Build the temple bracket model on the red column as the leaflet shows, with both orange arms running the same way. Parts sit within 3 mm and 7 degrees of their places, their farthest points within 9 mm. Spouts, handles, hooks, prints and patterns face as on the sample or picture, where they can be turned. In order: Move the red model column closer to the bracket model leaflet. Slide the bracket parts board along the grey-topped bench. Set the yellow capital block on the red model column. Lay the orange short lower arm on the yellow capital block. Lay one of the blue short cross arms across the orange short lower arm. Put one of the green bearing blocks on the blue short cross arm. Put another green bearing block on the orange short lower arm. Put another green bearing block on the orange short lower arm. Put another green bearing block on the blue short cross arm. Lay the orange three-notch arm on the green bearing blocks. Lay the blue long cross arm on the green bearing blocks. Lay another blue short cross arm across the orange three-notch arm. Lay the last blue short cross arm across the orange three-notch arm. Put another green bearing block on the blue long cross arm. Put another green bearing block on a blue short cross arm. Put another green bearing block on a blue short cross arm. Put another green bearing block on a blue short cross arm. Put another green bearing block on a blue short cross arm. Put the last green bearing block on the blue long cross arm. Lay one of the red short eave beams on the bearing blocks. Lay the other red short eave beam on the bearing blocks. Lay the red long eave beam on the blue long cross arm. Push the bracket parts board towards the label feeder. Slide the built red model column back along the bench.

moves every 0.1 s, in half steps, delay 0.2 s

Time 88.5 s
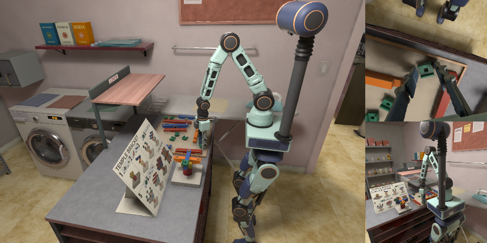C531 R527706529500600500532501405043e559553531

R500500500
hold
hold
R500500500500500500479
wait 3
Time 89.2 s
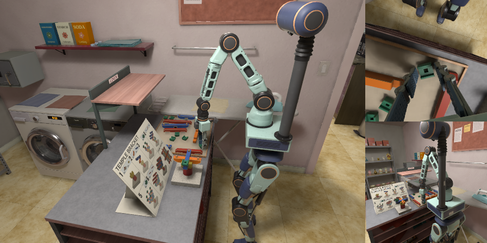C531 R527706529500600500532501405041e558554531

hold
hold
R500494500
R500482500
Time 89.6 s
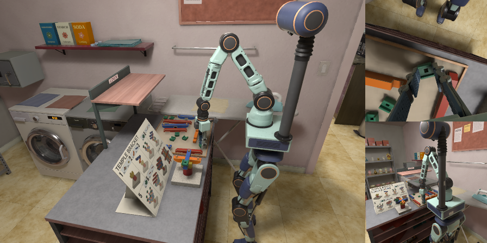C531 R527706529500600500532501405031e558554531

R500460494500498498500
R498436486500494498500
R494420464500482500500
R490412432500466500500
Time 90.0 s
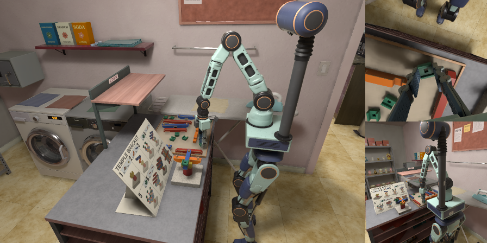C531 R527702528500600500532500405031e562551531

R486416406500452498500
R481428392500446498500
R479440382498444498500
R479448378498444498500
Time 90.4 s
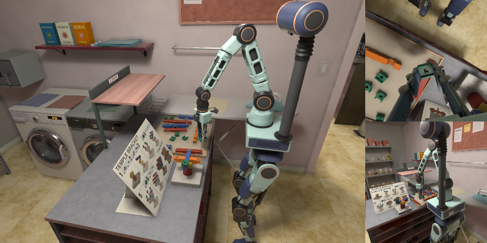C531 R525684515500600501553501415031e576543526

R477458374498444500500
R477470372498444500500
R481484384498450500500
R482496400498458500500
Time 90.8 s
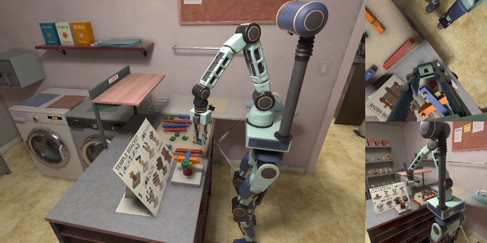C531 R520672489500600501583500445031e577543521

R486502424498468500500
R492506450498478500500
R496506474498488500500
hold
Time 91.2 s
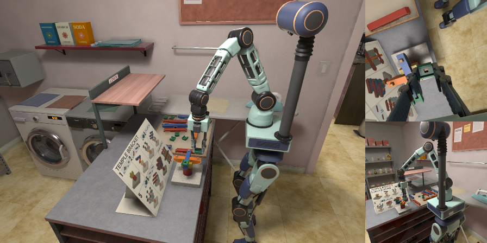C531 R516670467501600501596500474031e567548515

hold
hold
R500500500
R500504500
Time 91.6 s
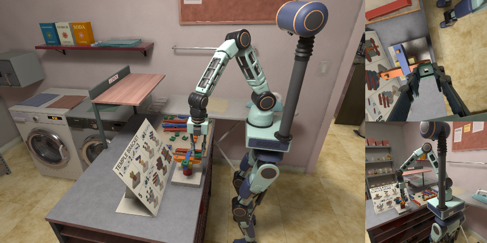C531 R515671464501600500598499479031e565549514

R500510500e490504504
R500514502
R500514502
R500512500
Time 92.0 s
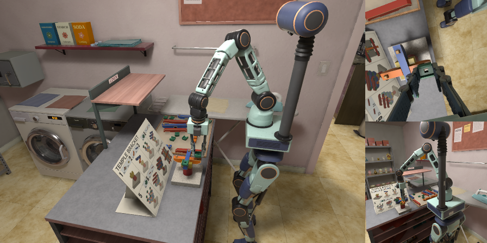C531 R515672464501600500598499479031e564549515

R500508498
R500504500
R500502500
hold
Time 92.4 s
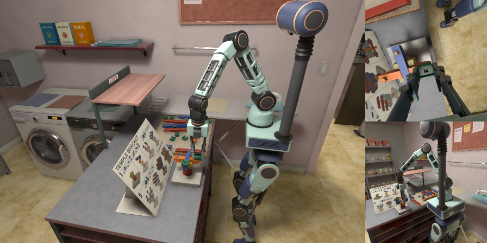C531 R515675464501600500598499479031e562550515

hold
hold
R500500500500500500512
hold
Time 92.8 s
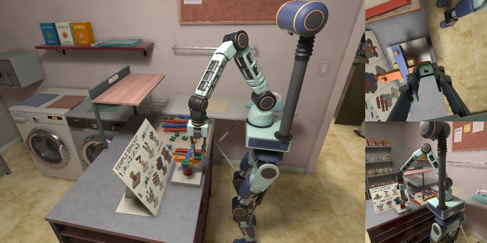C531 R515675464501600500598499479031e562550515

hold
hold
hold
hold
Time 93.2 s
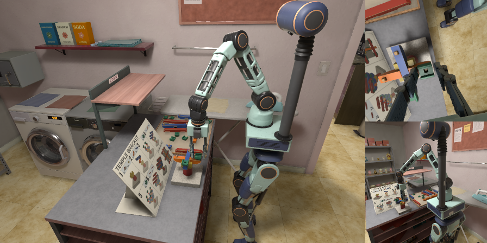C531 R515675464501600500598499479043e562550515

hold
R500498500
R500492500
R500482500
R498470504
R496458510500502500500
R490458526500506500500
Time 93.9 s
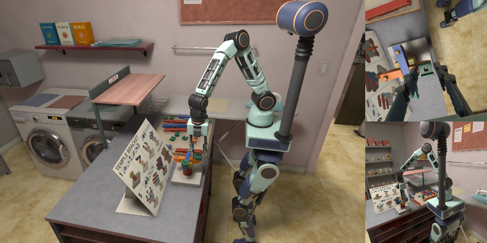C531 R515673464501600500598499479043e563550515

R480472552500514500500
R468496574500528500500
R462518594500544500500
R458534602500556500500
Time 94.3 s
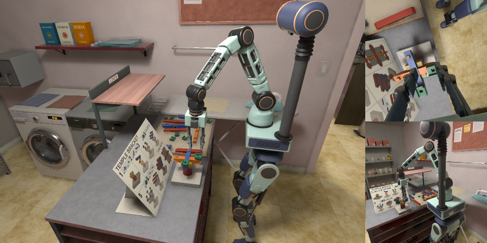C531 R512665472500600500596500471043e569546518

R457542604500564500500
R457548604500568500500
R458550600502566500500
R458550602502566500500
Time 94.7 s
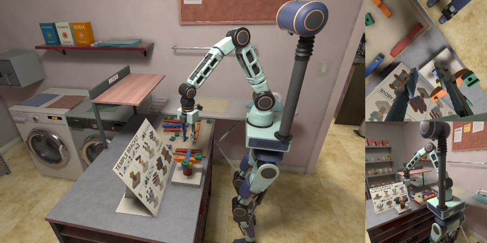C531 R503672494501600499575499433043e567548523

R456548604502566502500
R458546604500566502500
R458544602500566502500
R457540604500566500500
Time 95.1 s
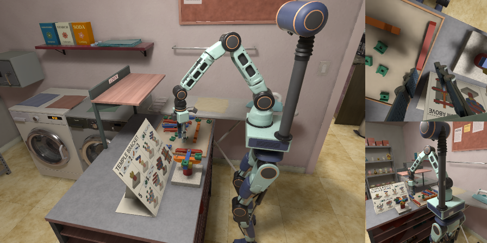C531 R494683517500600500533500406043e559553529

R456538604502566500500
R460532596502560502500
R466524582500550502500
R476516562500538502500
